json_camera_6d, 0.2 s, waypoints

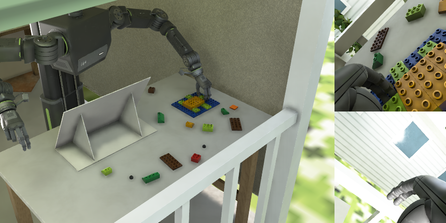R -474 107 1312, 18 94 27, 52 14 -84, 69, tips 13 -2 104, 20 80 106, 5 80 105, -8 34 55, -18 33 50. L 180 -74 2041, 2 84 54, -67 -39 64, 30, tips 13 -17 104, 20 -60 105, 5 -60 105, -9 -36 47, -18 -35 43. Base. Camera 1077, 0 -84 -55
{"right": {"position": [-0.474, 0.107, 1.312], "rotation": [0.834, -0.296, 0.465, 0.520, 0.143, -0.842], "gripper": 0.069, "thumb": [0.013, -0.002, 0.104], "index": [0.020, 0.080, 0.106], "middle": [0.005, 0.080, 0.105], "ring": [-0.008, 0.034, 0.055], "little": [-0.018, 0.033, 0.050]}, "left": {"position": [0.180, -0.074, 2.041], "rotation": [-0.746, 0.371, -0.553, -0.665, -0.390, 0.636], "gripper": 0.030, "thumb": [0.013, -0.017, 0.104], "index": [0.020, -0.060, 0.105], "middle": [0.005, -0.060, 0.105], "ring": [-0.009, -0.036, 0.047], "little": [-0.018, -0.035, 0.043]}, "base": [0.000, 0.000, 0.000]}

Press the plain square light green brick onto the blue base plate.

{"right": {"position": [-0.474, 0.107, 1.312], "rotation": [0.834, -0.297, 0.464, 0.520, 0.144, -0.842], "gripper": 0.070, "thumb": [0.013, -0.002, 0.104], "index": [0.020, 0.080, 0.105], "middle": [0.005, 0.080, 0.105], "ring": [-0.008, 0.034, 0.055], "little": [-0.018, 0.033, 0.050]}, "left": {"position": [0.180, -0.076, 2.040], "rotation": [-0.746, 0.371, -0.552, -0.665, -0.390, 0.637], "gripper": 0.036, "thumb": [0.013, -0.014, 0.104], "index": [0.020, -0.064, 0.105], "middle": [0.005, -0.064, 0.105], "ring": [-0.009, -0.036, 0.048], "little": [-0.018, -0.035, 0.044]}, "base": [0.000, 0.000, 0.000]}
